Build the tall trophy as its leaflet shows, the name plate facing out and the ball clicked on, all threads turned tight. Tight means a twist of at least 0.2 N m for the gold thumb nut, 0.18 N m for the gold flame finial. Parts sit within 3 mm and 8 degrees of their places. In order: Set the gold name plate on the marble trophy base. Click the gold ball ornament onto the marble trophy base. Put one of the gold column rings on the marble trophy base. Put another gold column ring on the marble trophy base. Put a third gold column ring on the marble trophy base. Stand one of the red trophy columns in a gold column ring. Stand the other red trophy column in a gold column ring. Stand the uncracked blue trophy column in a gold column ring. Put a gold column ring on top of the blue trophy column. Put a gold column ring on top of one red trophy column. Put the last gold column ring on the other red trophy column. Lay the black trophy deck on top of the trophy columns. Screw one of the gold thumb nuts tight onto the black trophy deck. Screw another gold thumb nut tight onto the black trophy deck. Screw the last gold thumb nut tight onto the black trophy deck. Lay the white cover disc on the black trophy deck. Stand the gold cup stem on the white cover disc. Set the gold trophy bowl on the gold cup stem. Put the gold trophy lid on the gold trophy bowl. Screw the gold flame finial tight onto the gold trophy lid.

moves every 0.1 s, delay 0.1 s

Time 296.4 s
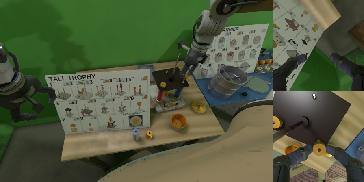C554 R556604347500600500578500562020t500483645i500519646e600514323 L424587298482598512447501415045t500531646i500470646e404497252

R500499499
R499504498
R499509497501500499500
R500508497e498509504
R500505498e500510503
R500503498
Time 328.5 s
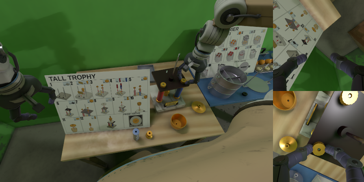C554 R556611347492600502439493579020t500482645i500518646e607527321 L424587298482598512447501415045t500531646i500470646e404497252

hold
Rt500506498i500490496
Rt500499500i500499500
Rt500498500i500502500
Rt500497500i500503500
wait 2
R500498498501488500500i500501500
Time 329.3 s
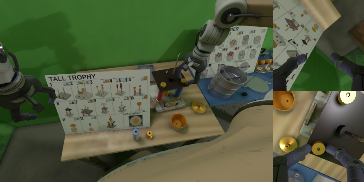C554 R556610347491600503439493579027t500478645i500522647e607527321 L424587298482598512447501415045t500531646i500470646e404497252

R500498498503465499500t500499500i500501500
R500499498504449498500
R499499499505444498500t500499501
R499498499505444499500e498497501
R499498498505443499500
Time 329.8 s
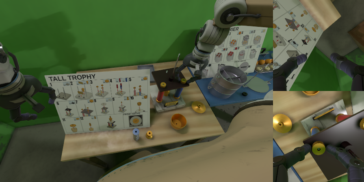C554 R556610347491600502401491506028t500477646i500522647e607527321 L424587298482598512447501415045t500531646i500470646e404497252

R500498498505443499500t500499500
R500498498505443498500
R500498499505442498500e498497502
R499498499505442499500
R499498499505444499500
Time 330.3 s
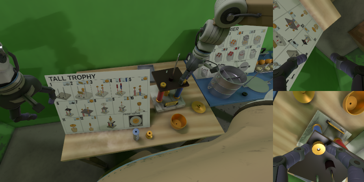C554 R556610347492600502437496422029t500477646i500522647e607527321 L424587298482598512447501415045t500531646i500470646e404497252

R500499498506444499500e499497500
R500499498506444499500
R500498499505442498500
R500498499505443498500
R499498498505443499500
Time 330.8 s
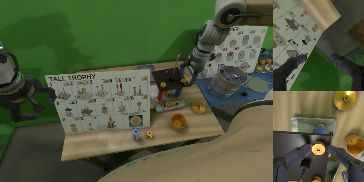C554 R556611348492600502536505407029t500476646i500522647e606526321 L424588298482598512447501415045t500531646i500470646e403497252

R500498498505444499500e500498500
R500498498505442499500
R499499499505443499500
R499499499505443499500
R500499499505456499500e497497501
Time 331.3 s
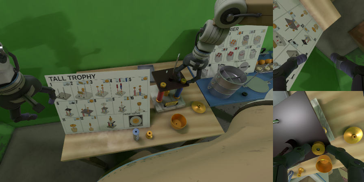C554 R556611347491600502598509484029t500477646i500522646e606525321 L424587298482598512447501415045t500531646i500470646e404497252

R500499498503478499500
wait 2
Ri500501500
hold
Rt500505500i500496500
hold
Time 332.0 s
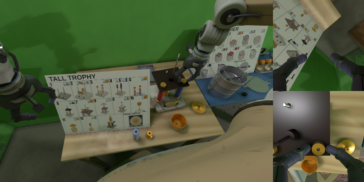C554 R556611347492600503599508514029t500476646i500522646e606525321 L424588298482598512447501415045t500531646i500470646e404497252

Rt500505500
Rt500501500i500499500
Rt500505498i500492498
Rt500510496i500485495
R500498499499504500500t500513495i500481493
R500498499498523501500
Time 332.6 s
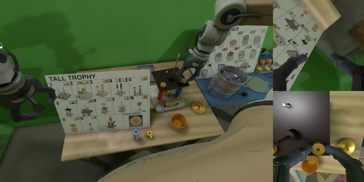C554 R556611347492600502599508512020t500481646i500518646e606525321 L424588298482598512447501415045t500531646i500470646e404497252

R499498498496545501500t500514495i500482493
R499498498495555501500
R500498499495558501500e500501501
R500498499496558501500
R500498498496558501500
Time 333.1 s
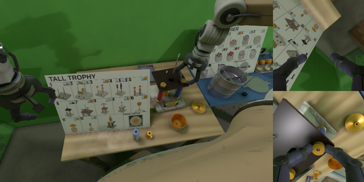C554 R556611347492600502567507426020t500481646i500518646e606526321 L424588298482598512447501415045t500531646i500470646e404497252

R500498498495558502500e499498500
R500498499495558502500
R500498499495557501500
R500498498495558501500
R500498498495559501500
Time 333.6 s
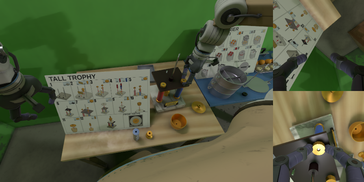C554 R556611347491600502478500403020t500482646i500518647e607526321 L424588298482598512447501415045t500531646i500470646e404497252

R500498498495553501500
R499498498497535501500
hold
R499498498499503500500
hold
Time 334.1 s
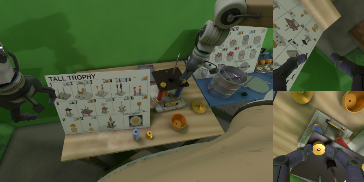C554 R556611347492600503425496434020t500482646i500518647e607527321 L424588298482598512447501415045t500531646i500470646e403497252

R500498498500500500500t500512496i500481492
hold
Rt500514495i500477490
Rt500521490i500468482
Rt500522490i500467482
Rt500522490i500466482
R499498498500503501500t500523490i500465481
R499498498498517501500
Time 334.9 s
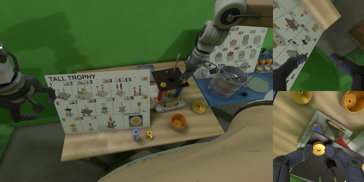C554 R556611347492600503425496434019t500483645i500518647e607527321 L424588297482598512447501415045t500531646i500470646e404497252

R499498498497533501500e499497501
R499498498496541501500
R499498499496541501500
R499498499496542501500
R499498498497539501500
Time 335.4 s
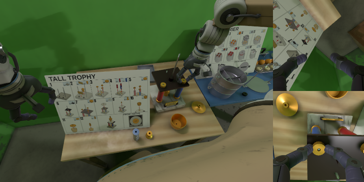C554 R556611347492600502401492490019t500483645i500518647e606527321 L424587298482598512447501415045t500531646i500470646e403497252

R499498499498525501500
R500498499500510501500
hold
hold
R499498499499507501500t500522490i500466481
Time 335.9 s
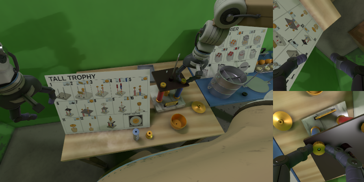C554 R556611347492600503402492519019t500483645i500518647e607528321 L424588298482598512447501415045t500531646i500470646e404497252

R499498499499513501500
R499498499499515501500
R499498497499514501500
R499498496499509500500
Ri500465481
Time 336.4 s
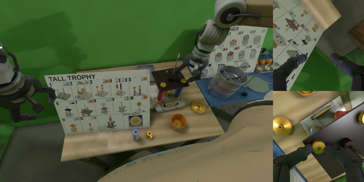C554 R556611348492600503408491539018t500483645i500518646e606528321 L424588297482598511447500415045t500531646i500470646e403497251

hold
hold
Rt500517493i500473487 L500487498t500499500
Rt500506498i500490497 L500477498t500494499i500507499
R498497496t500499500i500501500 L500477498t500497500i500503500e507486493
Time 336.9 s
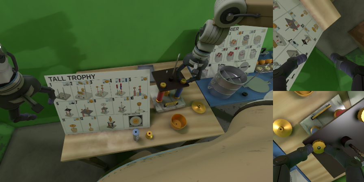C554 R557611348492600503409492540018t500483645i500518646e606528321 L424584297482598512447501415044t500531646i500470646e403494250

R499497496t500497500i500503500 L499483498t500493498i500510498e508488495
R500494496t500496500i500505500 L499491498t500501500i500499500e506494498
R502491495t500488500i500512500e504495497
R502487488t500489500 L500499499t500503501i500496501
R502483480t500493500i500507500
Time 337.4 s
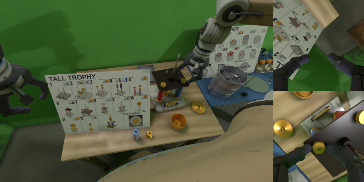C554 R557608346492600503409491540036t500473646i500526647e608526320 L424579298482598512447501415037t500528646i500474646e406491248

R502481475
R502482474e507496492
R501487478e504493494
R500490484e503493496
Re501495499
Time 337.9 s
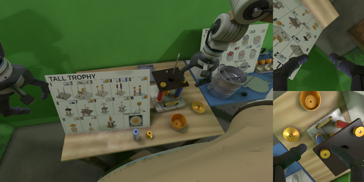C554 R558600335492600503409491540045t500469646i500531647e612524315 L424579298482598512447501415039t500528646i500473646e405491248

R500497497
hold
hold
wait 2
L499498498
hold
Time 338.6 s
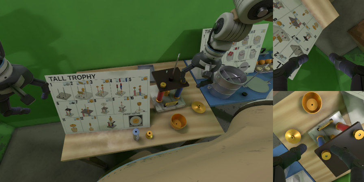C554 R558600334492600502409492540045t500469646i500531647e612524315 L424579298482598512447501415039t500528646i500473646e405491248

hold
L499499498
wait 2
B500499498
B500496490
B500492479
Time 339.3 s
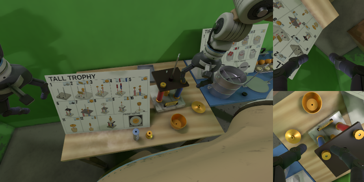C554 R558600334492600502409492540045t500469646i500531647e612524315 L423579298482598512447501415039t500528646i500473646e405491248

B500487467
B500483456
B499479446
B499475437
B499473432
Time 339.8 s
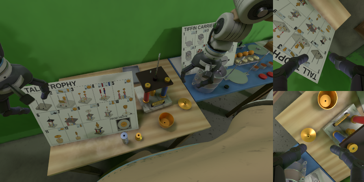C554 R558600334492600502409492540045t500469646i500531647e616524313 L424579298482598511447501415039t500528646i500473646e408491251

B498470425
B498468421
B498468419
B498469421
R498498497 B498469422
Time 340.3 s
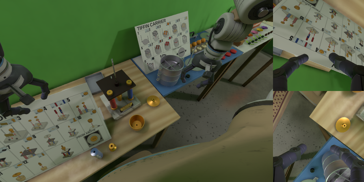C554 R558600334492600502409491540045t500469646i500531647e616524312 L424579297482598511447500415039t500528646i500473646e407491251

B498470424
B499473431
B499475437
R499498499500500500500 B499478445
B499482455
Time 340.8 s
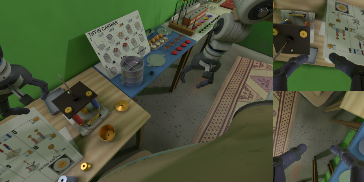C554 R558600334492600502409491540045t500469646i500531647e615524313 L423579297482598511447500415039t500528646i500473646e406491250

B500486466
B500491478
B500496489
hold
hold
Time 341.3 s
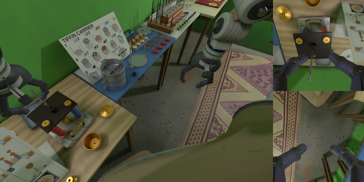C554 R557600334491600502409491540045t500469646i500531647e612524315 L423579297482598511447500415039t500528646i500473646e404491248

hold
hold
L499492498
L494487497
L484491494500502500500
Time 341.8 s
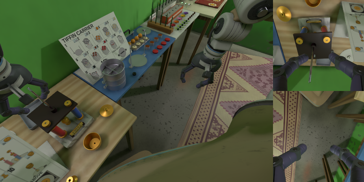C554 R558600334491600502409491540045t500469646i500531647e612524315 L423577297482598512447501415039t500528646i500473646e405490247

L474501490501504501500
L461510486501506502500
L453515484501507502500
L450517483501508502500e467511476
L449518483502508502500e469512474
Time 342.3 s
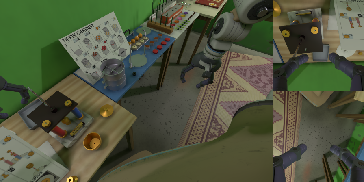C554 R558600334491600502409491540045t500469646i500531647e612524315 L405581292482597515439501421039t500528646i500473646e390493237

L450518483502508502500
L450518482502508502500
L448518482502508503500e469527470
L448518483502508503500e470532469
L448519482502508502500e475532469
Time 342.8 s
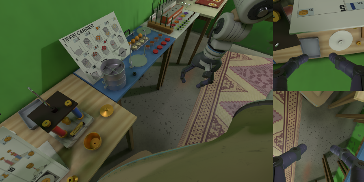C554 R558600334491600502409491540045t500469646i500531647e613524315 L378591284481596521428501431039t500528646i500473646e373505220

L449517483502508502500e480530469
L449517483502508503500e483534471
L449518483502508503500e487532473
L450519483502508502500e491528477
L450520484502508502500e494524482
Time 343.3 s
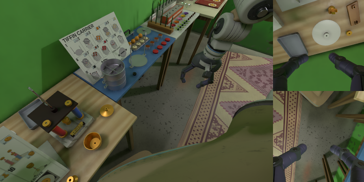C554 R558600334491600502409491540045t500469646i500531647e613524315 L350601276482595526418501442039t500528646i500473646e365522205

L452523485503508502500e496520488
L454527486503508502500e498516496
L458532487503508502500
L464536489503508503500
L470541491503508503500
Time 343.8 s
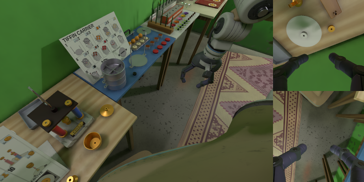C554 R558599334492600502409491540045t500469646i500531647e613524315 L326616269485593532411501455039t500528646i500473646e364531203

L477547492503508502500
L486545496503507501500
L494539499503506501500
L499530501502505501500
L501520501502503501500
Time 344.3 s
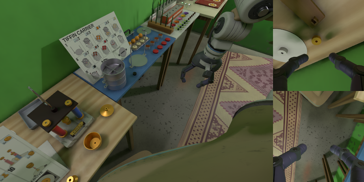C554 R558599334492600502409491540045t500469646i500531647e613524315 L316639265487592537406500467039t500528646i500473646e365546210

L502509502
hold
hold
hold
hold
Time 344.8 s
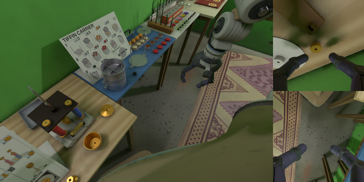C554 R558599334492600502409491540045t500469646i500531647e613524315 L316643266488591539405500469039t500528646i500473646e366548211

hold
L502498500
L503498501
L503498502
hold
hold
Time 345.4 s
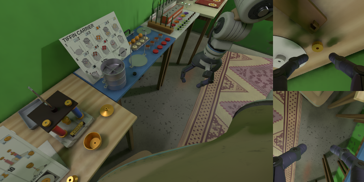C554 R558599334492600502409491540045t500469646i500531647e613524315 L317643267488591539405500469039t500528646i500473646e366548211

hold
L502509499
L503519500
L502518500
L502510500500500501500
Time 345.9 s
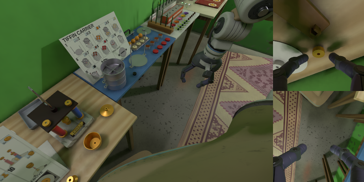C554 R558599334492600502409491540045t500469646i500531647e613524315 L318649267488591539405501469039t500528646i500473646e367551213

L501503499
hold
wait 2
Lt500489500i500510500
Lt500493498i500509498
Lt500484495i500523493
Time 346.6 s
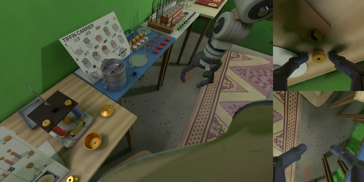C554 R558599334492600502409491540045t500469646i500531647e613524315 L317651267487591539405500469030t500523646i500476647e367554214

Lt500480492i500530487
Lt500481493
Lt500481493
L504493501t500481492
L507484502t500487495i500518493
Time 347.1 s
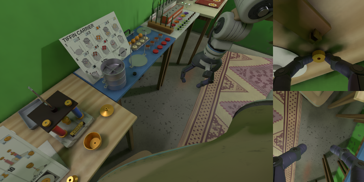C554 R558599334492600502409491540045t500469646i500531647e613524315 L318651267487591539405500469019t500518645i500483645e367553214

L512472504500502500500t500491497i500513496
L517461506500505500500
L521458510500509500500t500490496i500515494
L527463514500513499500t500487495i500519492
L534469519500516499500t500485494i500522491
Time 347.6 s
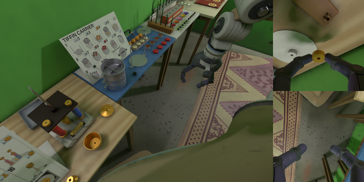C554 R558599334492600502409491540045t500469646i500531647e613524315 L326634271490591540403499477020t500519645i500482645e364539206

L540473524499518499500t500483493i500524489
L544475526499519500500t500481492i500527487
L546477527500520500500t500480491i500529486
L546478527500520499500
L546479527500519499500i500528487
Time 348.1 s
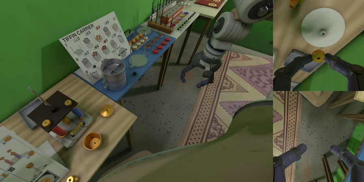C554 R558599334492600502409492540045t500469646i500531647e613524315 L348621284504591541401499511018t500518645i500483645e364532210

L546479527500519499500t500483493i500524489e505486524
L547479527500520499500t500489496i500516494e507485528
L546479527500519500500t500492497i500512496
L545479527500518500500t500493498i500510497
L547479527500519499500
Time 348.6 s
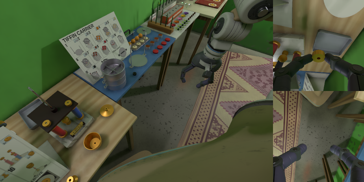C554 R558600334492600502409491540045t500469646i500531647e613524315 L370613297516591537409499541019t500519645i500483646e367527219

L545480527500519499500
L546481527500519500500
L548483528500519500500
L540489523500516499500
L526496515500511499500
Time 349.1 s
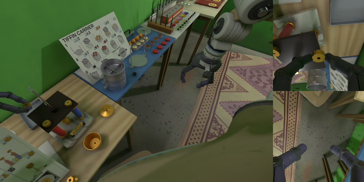C554 R558600334492600502409491540045t500469646i500531647e613524315 L397602313529592528431500572020t500519646i500482646e378521241

L514501507501507500500t500493498i500509497
L506503502501504500500
L502502500
hold
hold
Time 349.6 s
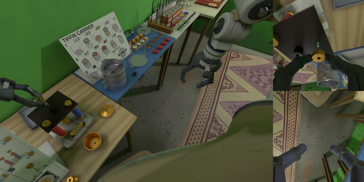C554 R558600334492600502409491540045t500469646i500531647e613524315 L403603317532591525438500579020t500519646i500482646e381522245

hold
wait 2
L499499496
hold
L499499497
hold
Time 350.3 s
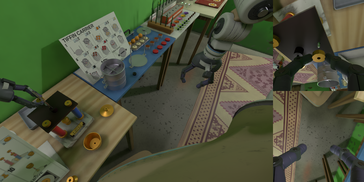C554 R558600334492600502409491540045t500469646i500531647e613524315 L403603316532591525438500579020t500519646i500482646e380522244

hold
L500504499499500502500
L501509499499500504500t500494497i500508497
L501508499499500503500
L500505499
L499503499t500493498i500510497e503501504
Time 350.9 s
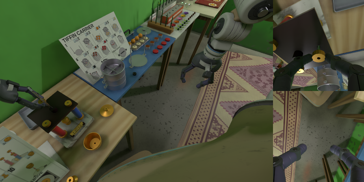C554 R558600334492600502409491540045t500469646i500531647e613524315 L403607316529593524438499579020t500519645i500482646e382523246

L500503498t500492498i500512496e503499503
L500503498t500491497i500513495e501502502
L500503498t500490497i500514495e501503502
Li500513496
Lt500491497
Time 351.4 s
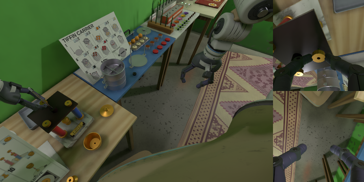C554 R558600334492600502409491540045t500469646i500531647e613524315 L403609316529593524438499579020t500519645i500482646e382523246

hold
Li500512496
Lt500493498
L500501499499500501500i500511496
L500503499497500501500
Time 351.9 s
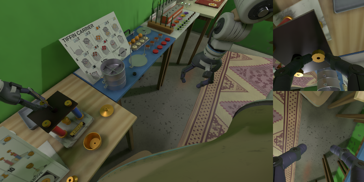C554 R558600334492600502409491540045t500469646i500531647e613524315 L403609316528593523438499579020t500519646i500482646e382523247

Li500510497
hold
L500499498500500501500t500494498
hold
Li500509497
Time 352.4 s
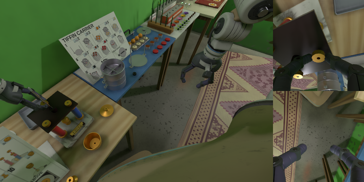C554 R558600334492600502409491540045t500469646i500531647e613524315 L403610316527594521438500579020t500519646i500482646e384523248

L500500499499500501500t500495499i500507498
L500500499495500505500t500498499i500502499
L500499499491500511500t500501500i500499500
L501499500487500518500t500503500i500497500
L501498500485500521500t500503500
